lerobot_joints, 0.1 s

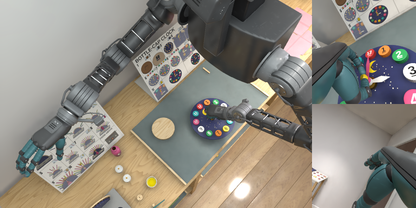R joints 57 12 -30 92 5 -57 32, 747 -83 649, 72 16 -67, 67 6 74, 96, tips 15 -12 123, 21 106 124, 4 106 125, -13 107 122. L joints -8 53 -78 121 -19 -28 24, 93 58 70, 9 -8 -99, -30 95 -10, 3, tips 18 -33 107, 20 -57 109, 7 -46 62, -11 -44 55. Torso joints 560. Base. Camera 602 313 1439, -24 -34 -91, -71 70 -8
{"right_j1.pos": 56.6, "right_j2.pos": 12.4, "right_j3.pos": -30.0, "right_j4.pos": 91.6, "right_j5.pos": 4.9, "right_j6.pos": -56.6, "right_j7.pos": 32.1, "right_grip.pos": 100, "right_thumb_x.pos": 15.0, "right_thumb_y.pos": -12.1, "right_thumb_z.pos": 123.0, "right_index_x.pos": 21.1, "right_index_y.pos": 105.7, "right_index_z.pos": 124.2, "right_middle_x.pos": 4.0, "right_middle_y.pos": 106.4, "right_middle_z.pos": 125.3, "right_ring_x.pos": -12.5, "right_ring_y.pos": 106.7, "right_ring_z.pos": 121.6, "left_j1.pos": -8.0, "left_j2.pos": 52.6, "left_j3.pos": -78.2, "left_j4.pos": 121.1, "left_j5.pos": -19.2, "left_j6.pos": -27.7, "left_j7.pos": 24.0, "left_grip.pos": 3, "left_thumb_x.pos": 18.1, "left_thumb_y.pos": -33.3, "left_thumb_z.pos": 106.8, "left_index_x.pos": 19.8, "left_index_y.pos": -56.9, "left_index_z.pos": 108.7, "left_middle_x.pos": 6.7, "left_middle_y.pos": -45.6, "left_middle_z.pos": 61.9, "left_ring_x.pos": -10.7, "left_ring_y.pos": -43.7, "left_ring_z.pos": 54.8, "t1.pos": 560.5, "forward.pos": 0.0, "left.pos": 0.0, "turn_left.pos": 0.0}

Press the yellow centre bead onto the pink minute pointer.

{"right_j1.pos": 56.6, "right_j2.pos": 12.5, "right_j3.pos": -30.0, "right_j4.pos": 91.7, "right_j5.pos": 4.9, "right_j6.pos": -56.6, "right_j7.pos": 32.1, "right_grip.pos": 100, "right_thumb_x.pos": 14.9, "right_thumb_y.pos": -12.0, "right_thumb_z.pos": 123.1, "right_index_x.pos": 21.1, "right_index_y.pos": 105.6, "right_index_z.pos": 124.3, "right_middle_x.pos": 3.9, "right_middle_y.pos": 106.3, "right_middle_z.pos": 125.3, "right_ring_x.pos": -12.6, "right_ring_y.pos": 106.7, "right_ring_z.pos": 121.6, "left_j1.pos": -8.0, "left_j2.pos": 52.4, "left_j3.pos": -78.2, "left_j4.pos": 120.9, "left_j5.pos": -19.2, "left_j6.pos": -27.7, "left_j7.pos": 23.9, "left_grip.pos": 0, "left_thumb_x.pos": 19.9, "left_thumb_y.pos": -43.4, "left_thumb_z.pos": 101.4, "left_index_x.pos": 21.1, "left_index_y.pos": -45.9, "left_index_z.pos": 101.7, "left_middle_x.pos": 6.7, "left_middle_y.pos": -45.2, "left_middle_z.pos": 62.2, "left_ring_x.pos": -10.4, "left_ring_y.pos": -43.3, "left_ring_z.pos": 55.1, "t1.pos": 560.5, "forward.pos": 0.0, "left.pos": 0.0, "turn_left.pos": 0.0}
